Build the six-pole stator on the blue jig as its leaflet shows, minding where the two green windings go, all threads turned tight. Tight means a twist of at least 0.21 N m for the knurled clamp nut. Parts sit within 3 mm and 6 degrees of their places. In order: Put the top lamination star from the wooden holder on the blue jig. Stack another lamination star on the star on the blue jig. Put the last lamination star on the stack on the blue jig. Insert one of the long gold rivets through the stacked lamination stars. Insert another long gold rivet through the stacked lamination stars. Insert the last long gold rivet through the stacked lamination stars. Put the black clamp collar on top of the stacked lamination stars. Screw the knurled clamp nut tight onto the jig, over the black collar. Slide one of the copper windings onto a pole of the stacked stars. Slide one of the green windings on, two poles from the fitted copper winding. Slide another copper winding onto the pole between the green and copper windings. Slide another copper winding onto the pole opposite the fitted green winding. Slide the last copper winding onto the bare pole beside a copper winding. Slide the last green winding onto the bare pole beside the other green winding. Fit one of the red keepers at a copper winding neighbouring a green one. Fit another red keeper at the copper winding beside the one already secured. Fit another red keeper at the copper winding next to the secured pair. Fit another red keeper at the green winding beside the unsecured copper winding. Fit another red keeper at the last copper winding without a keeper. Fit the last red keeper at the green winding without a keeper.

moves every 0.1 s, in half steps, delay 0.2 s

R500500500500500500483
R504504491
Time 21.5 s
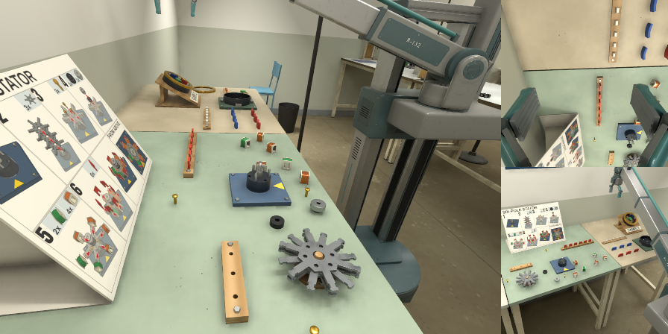C528 R439501508500600500599500514096e462452505

R512508479
R525516454
R539526428
R552534405
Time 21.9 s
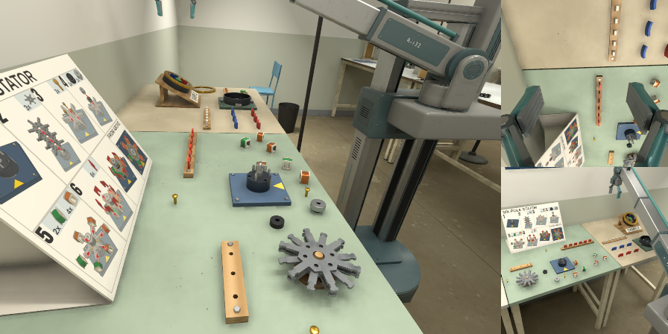C528 R440502506500600500599500514083e463452504

R560540391
R564542386
R566542383
R567542381
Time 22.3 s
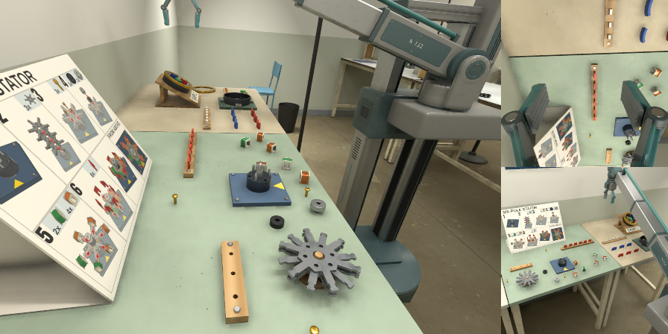C528 R448508489500600500599500514079e471457491

R567540381
R566542383
R564542382
R564542382
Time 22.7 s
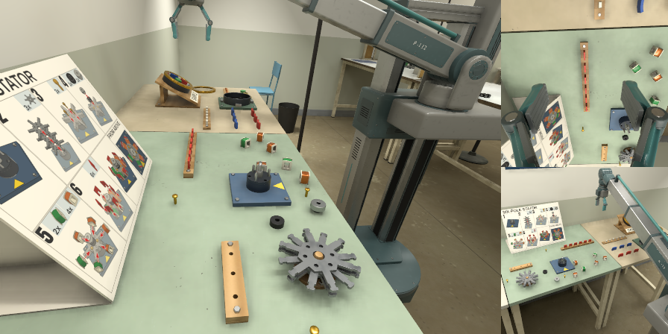C528 R460515469500600500599500514079e482464473

R565542380
R567542381
R566542383
R566542383
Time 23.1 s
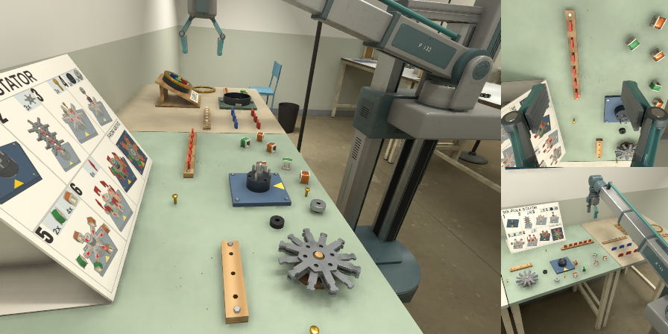C528 R470522449500600500599500514079e493471455

R566544383
R567544381
R567542381
R566542383
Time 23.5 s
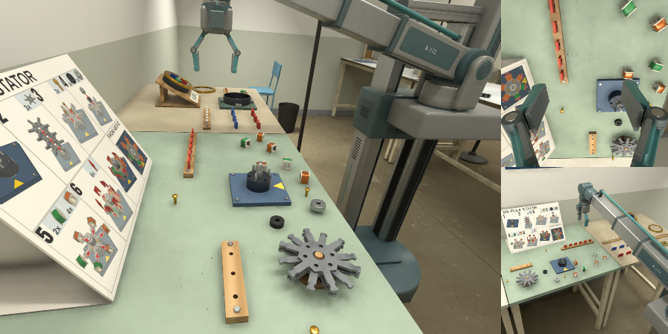C528 R482530428500600500599500514079e504478437

R564542382
R564544382
R567542381
R567542381
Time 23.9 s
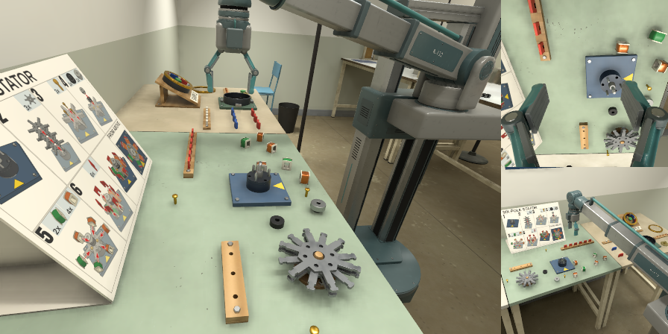C528 R491536410500600500599500514079e514484420

R566542383
R564544382
R566544383
R567542381
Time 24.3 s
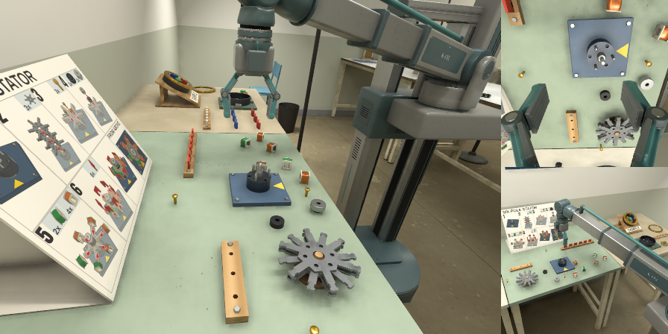C528 R504544387500600501599500514079e524491402

R567544381
R564542382
R564542382
R564544382
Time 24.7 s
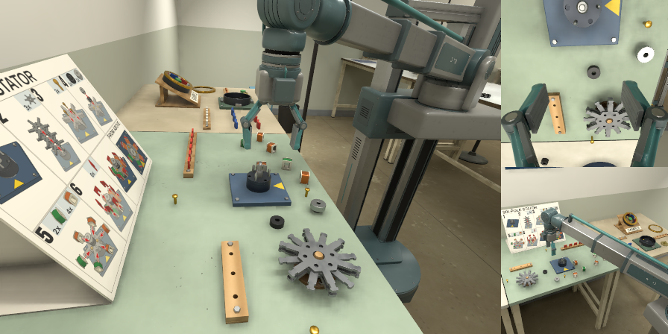C528 R515552367500600501599500514079e533497384

R566544383
R564542386
R560540391
R550536408
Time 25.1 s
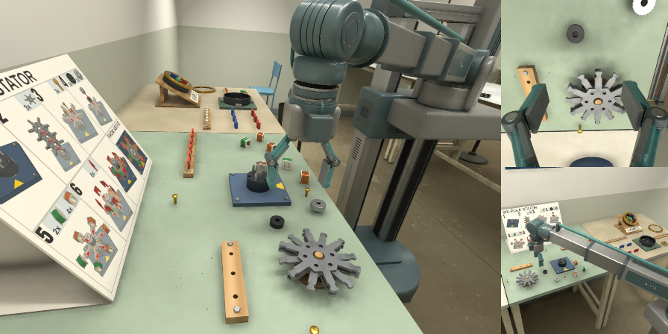C528 R526559346500600500599500514079e542504366

R538526430
R525516459
R513508480
R505504494
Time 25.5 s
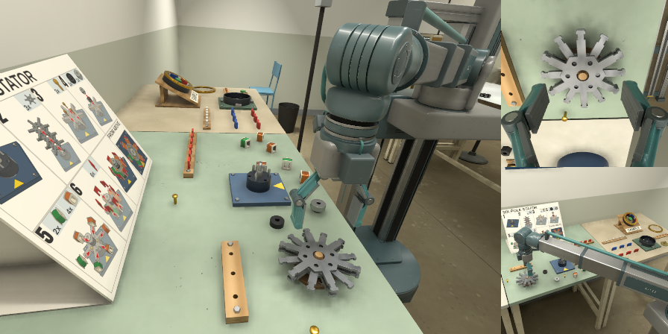C528 R534565331500600500599500514079e550509351

hold
hold
R498502499
R496516500
R494532499
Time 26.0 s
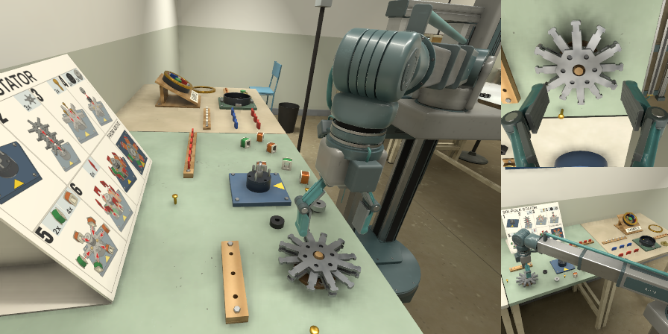C528 R535566330500600500599500514079e551510349

R492550499
R490558498
R492558499
R496548500
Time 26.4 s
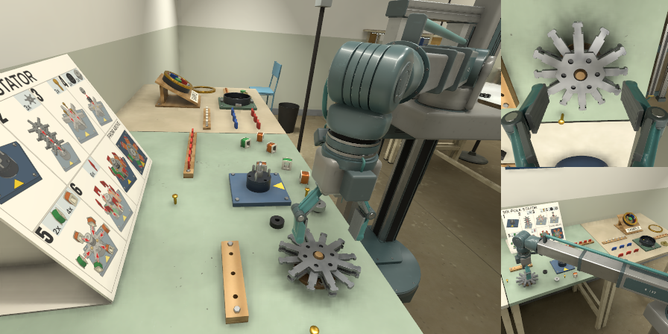C528 R534570330500600500599500514079e550514348

R498530499
hold
hold
R500500500500500500460
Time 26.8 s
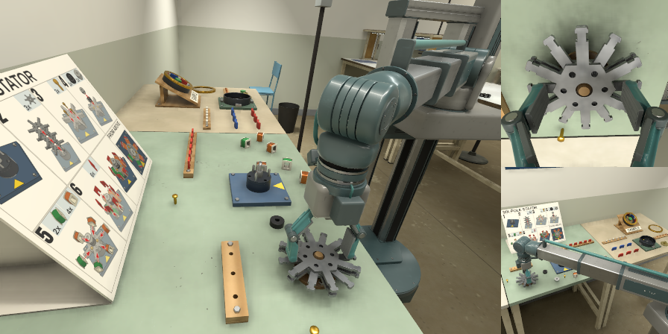C528 R533578329500600500599500514079e549522348

R500500500500500500460
R500500500500500500460
R500500500500500500460
R500502500500500500490
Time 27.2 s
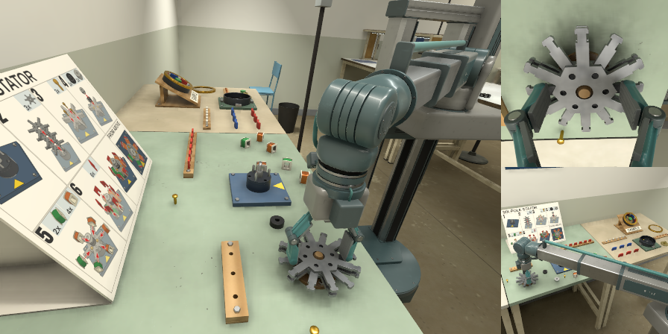C528 R533579329500600500599500514072e549522348

R500502500500500500490
R500502500500500500490
hold
hold
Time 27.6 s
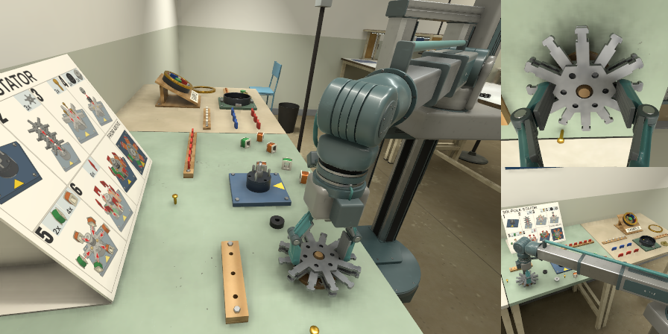C528 R533579329500600500599500514068e549522348

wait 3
R500488500
R498470504
R494442519
R486422540
R473420569
R464428594
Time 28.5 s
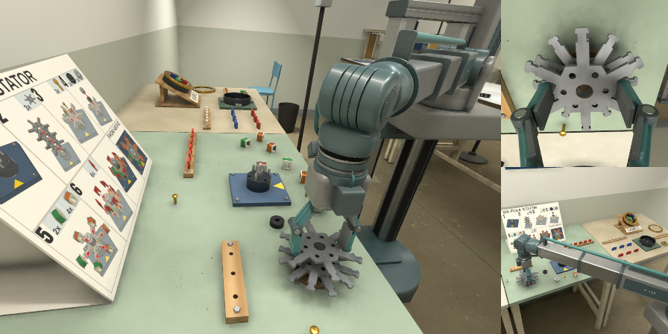C528 R532573331500600500599500514068e549518349

R456446612
R454460622
R452474625
R451484627
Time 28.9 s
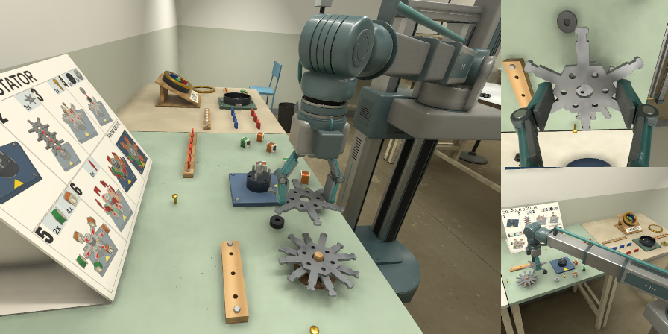C528 R526562347500600500599500514068e545507362

R451494627
R451502627
R455512620
R460520609502502501500
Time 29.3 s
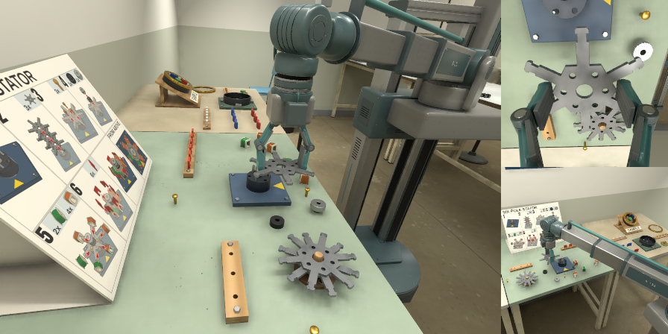C528 R518559369500600500599500514068e539505382

R469526583
R479526556
R490518528500500500500
hold
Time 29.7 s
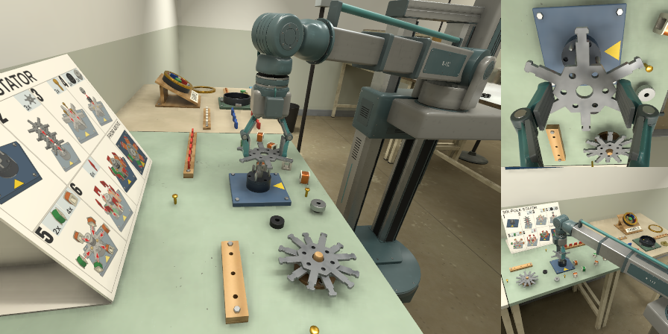C528 R512563386500600500599500513068e533507399

hold
R500500500
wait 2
R500500500
R501506498
R500510496
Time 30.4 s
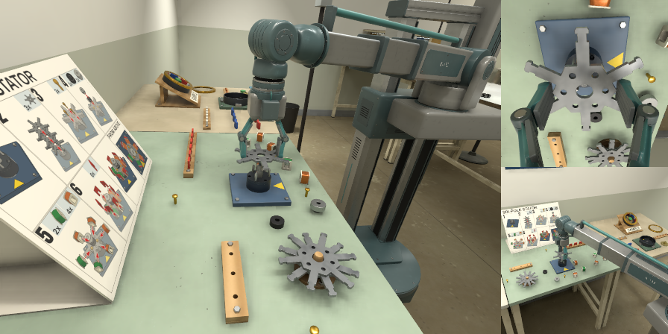C528 R511565389500600500599500513068e532510402

R500512496
R501512498
R500512500
R500512500
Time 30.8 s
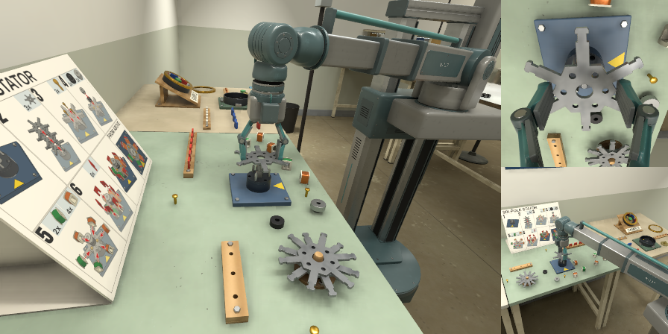C528 R511566388500600500599500513068e532511401

R500510500
R500510500
R500510500
R500512500
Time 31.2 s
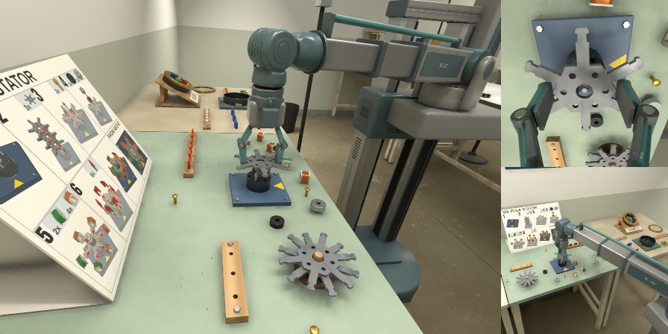C528 R511569388500600500599500513068e532513401

R500512500
R500512500
R500512500
R500512500
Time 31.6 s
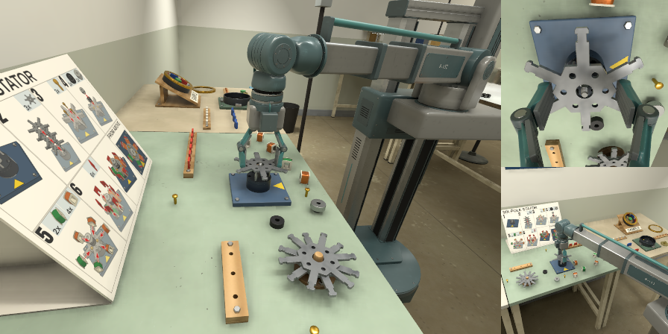C528 R511571388500600500599500513068e532515401

R502512501
R502512501
R502512501
R500512500
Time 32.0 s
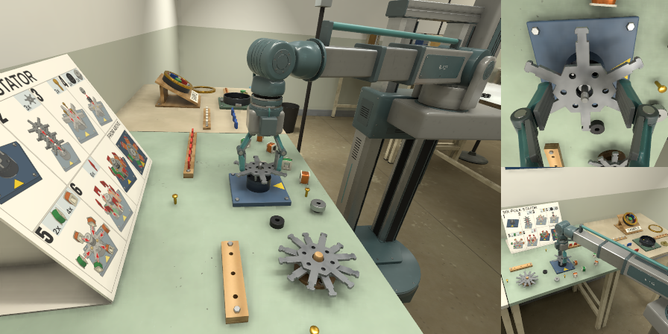C528 R511573388500600500599500513068e532517401

R500512500
R500512500
R500512500
R500510500
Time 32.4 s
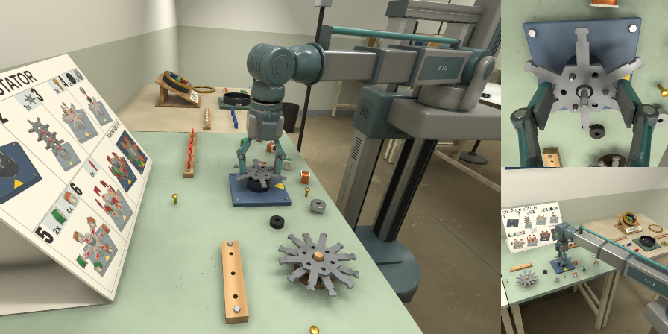C528 R511575388500600500599500513068e532519401

hold
hold
R500502500500498500511
hold
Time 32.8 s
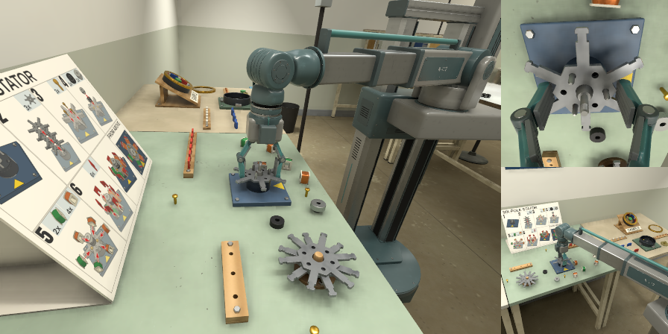C528 R511577388500600500599500513068e532520401

hold
hold
hold
hold
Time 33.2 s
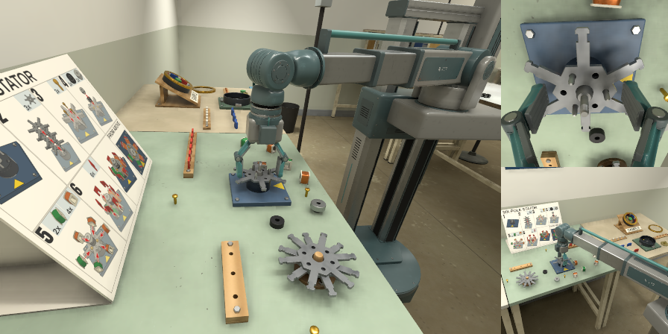C528 R511577388500600500599500514079e532520401

R500486500
R502470496500502500500
R508450482500504500500
R515440463500510500500
R527446431500516500500
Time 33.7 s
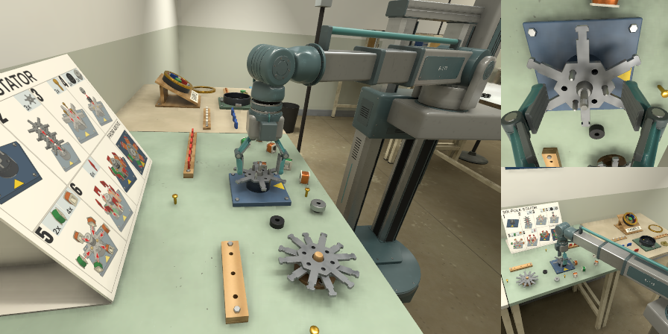C528 R511574388500600500599500514080e532519401

R536462405500524500500
R544482384500528500500
R546498378500530500500
R547512376500532500500
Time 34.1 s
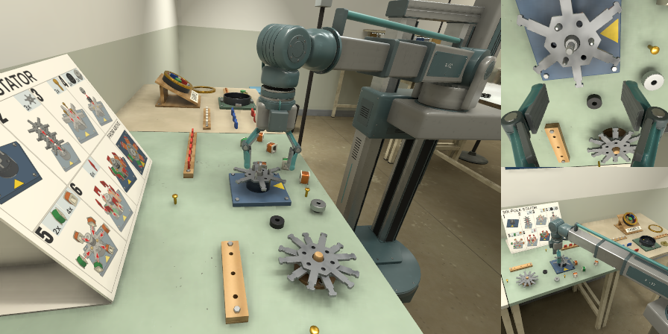C528 R516566376500600500600500503079e535511392

R549520377500532500500
R549524377498532499500
R548526379498532499500
R545528386498530499500
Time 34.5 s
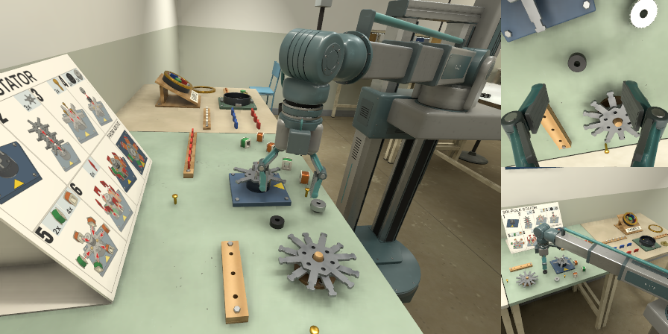C528 R523568354500600501599501484080e541512373

R541528395500528500500
R532524418500522500500
R522520442500516500500
R512512468
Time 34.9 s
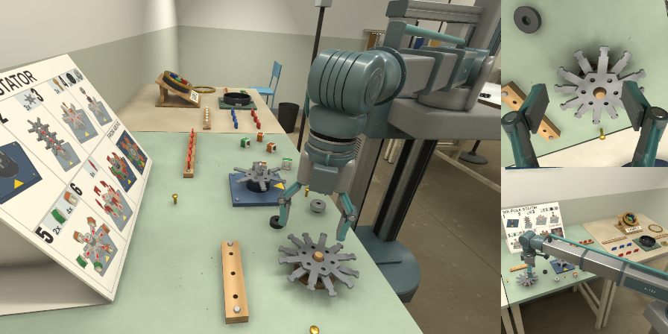C528 R531572335500600500594500467080e547516355

hold
R502500496
hold
hold
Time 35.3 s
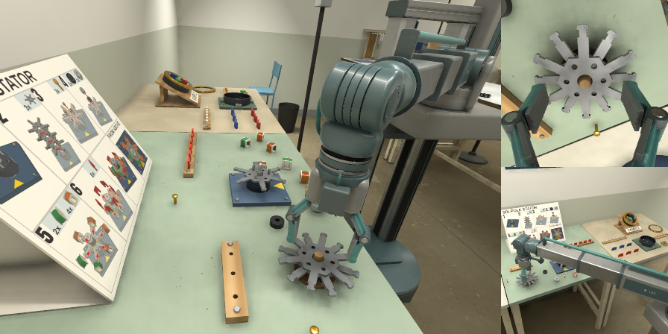C528 R533574329500600500593500462080e549518348

R500512500
R500524500
R500534500
R500532500
R500524500
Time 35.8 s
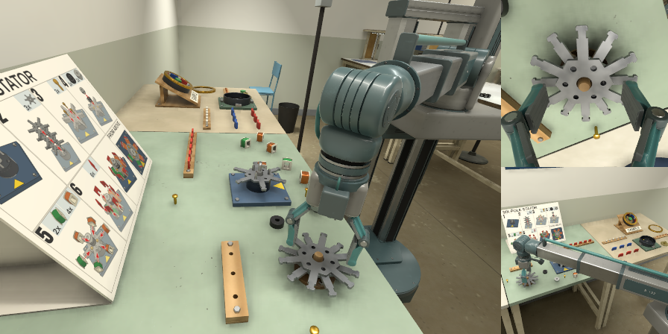C528 R533577329500600500593500462079e549519348

hold
hold
R500500500498500499460
R500500500498500499460
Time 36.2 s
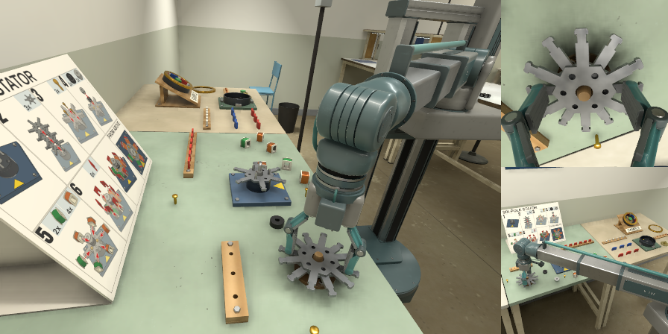C528 R533581329500600500593500462080e549523348

R500500500500500500460
hold
R500500500500500500460
R500502500500500500490
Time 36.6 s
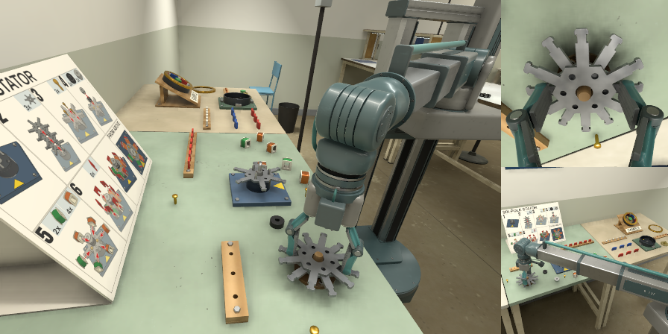C528 R533580329500600500593500462070e549523348

R500502500500500500490
R500502500500500500490
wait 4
R500488500
R500474500
R499456502
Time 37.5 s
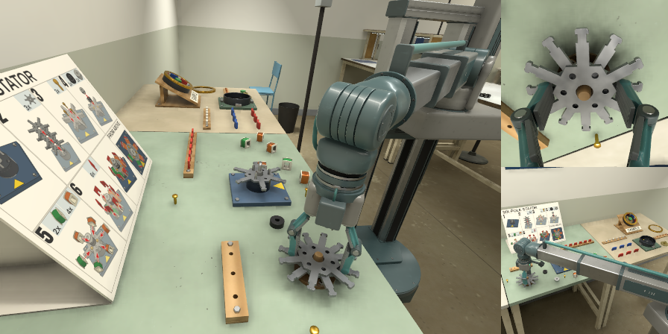C528 R533580329500600500593500462068e549523348

R497448507
R490446528500494500500
R479448552500490500500
R470452581500482500500
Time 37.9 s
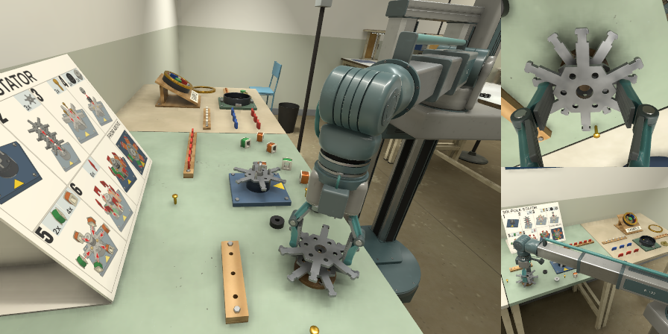C528 R533575330500600500593500462068e549518349

R461458601500476500500
R456466612500472500500
R456472618500470500500
R455480620502468501500
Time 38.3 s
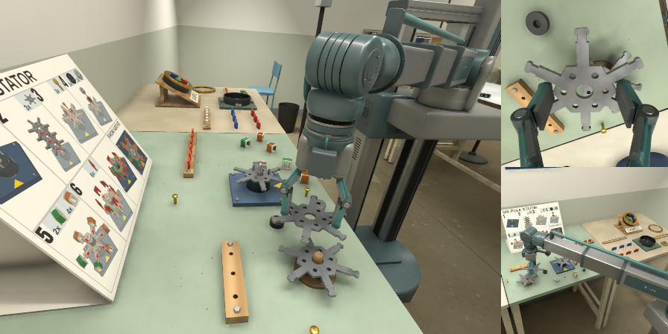C528 R528566341500600500596500471068e546511360

R455486620502468501500
R455494620502468501500
R454502617500468500500
R456510612500470500500
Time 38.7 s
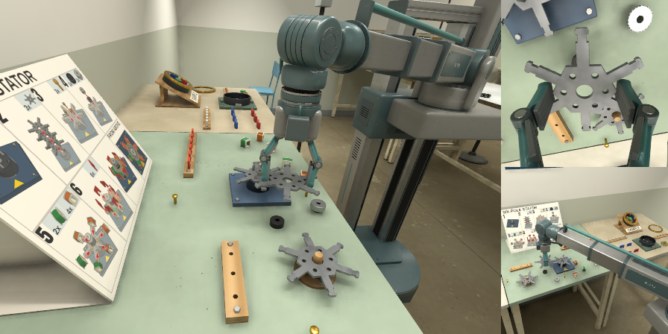C528 R521563362500600500599500489068e540508378

R461518601500474500500
R472520577502480501500
R481520553502486501500
R490512528
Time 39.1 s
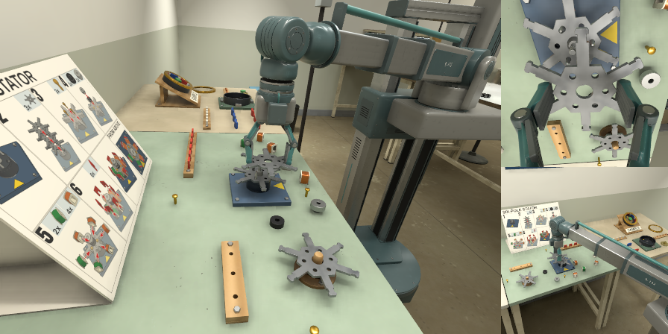C528 R513564381500600499600500507068e534509395

R494506513
hold
hold
hold
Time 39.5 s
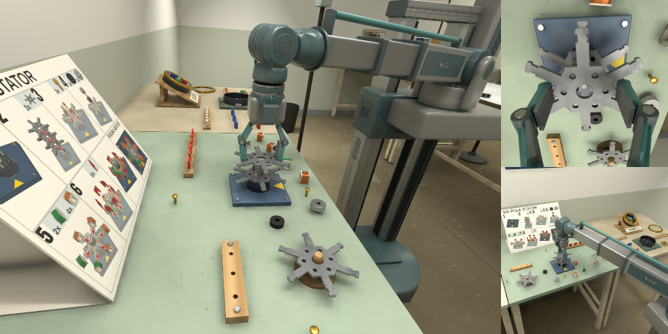C528 R511567388500600500599500514068e532511401

R500500500
R500504500
R500508500
R500512500
R500512500
R500512500
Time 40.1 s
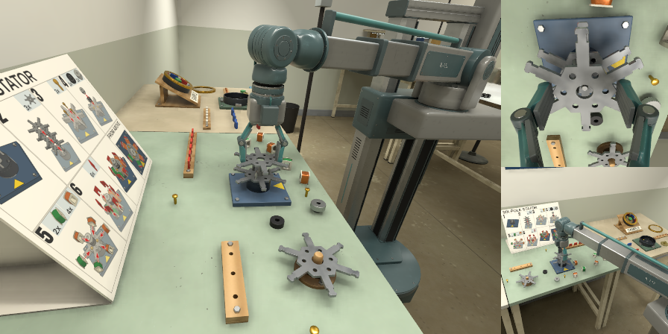C528 R511567388500600500599500514068e532512401

R500512500
R500512500
R500512500
R502514501
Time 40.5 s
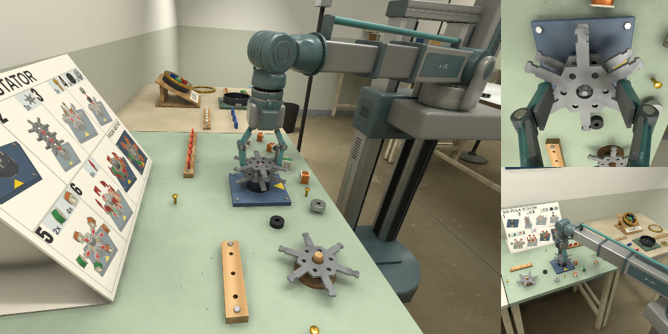C528 R511569388500600500599500514068e532514401

R502514501
R500514500
R500512500
R500512500
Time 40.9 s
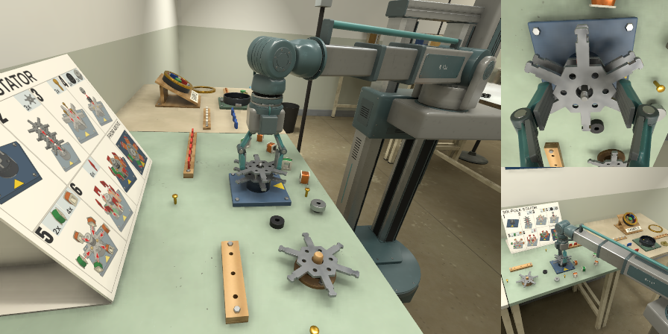C528 R511572388500600500599500514068e532516401

R500512500
R500514500
R500510500
R500506500
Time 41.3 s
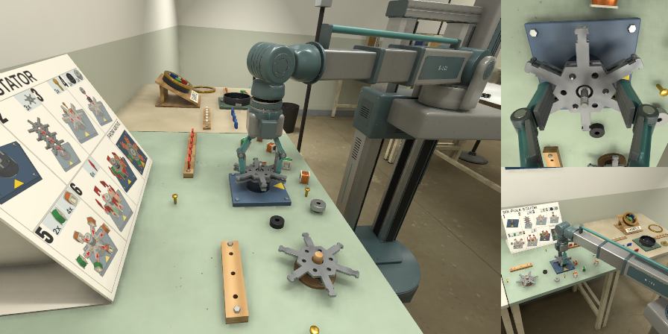C528 R511575388500600500599500514068e532518401

hold
hold
R500500500
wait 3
R500500500500500500511
hold
hold
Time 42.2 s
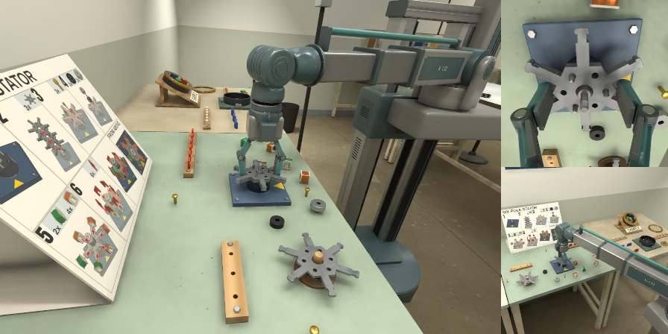C528 R511576388500600500599500514068e532519401

hold
hold
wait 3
R500488500
R502476496
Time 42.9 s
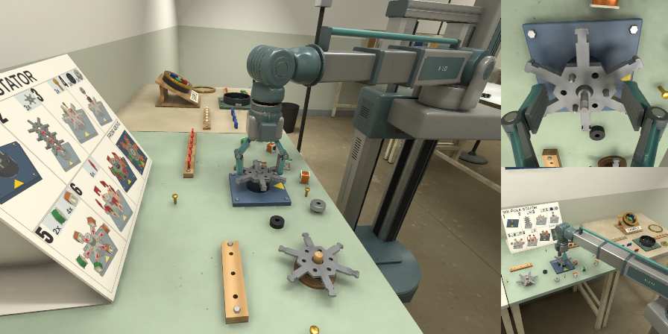C528 R511576388500600500599500514079e532519401

R510462478
R518458455
R529466425
R538478401
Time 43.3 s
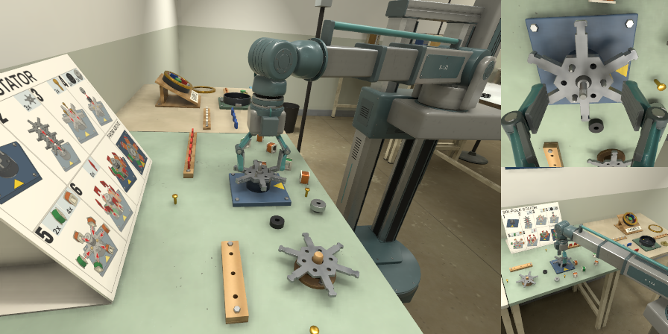C528 R512571386500600500599500514080e532516400

R543492385
R546502378
R546510378
R548516379
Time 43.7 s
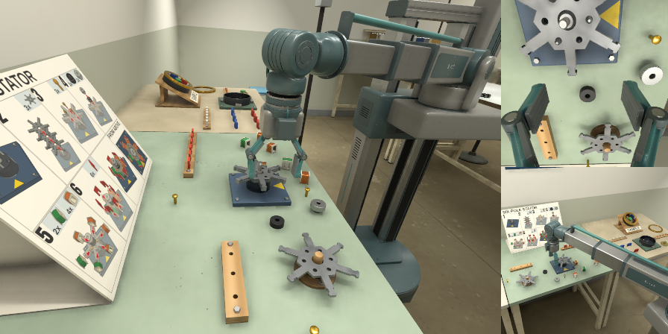C528 R518568370500600500599500513079e537512387

R548520379
R547524381
R545526386
R540526397
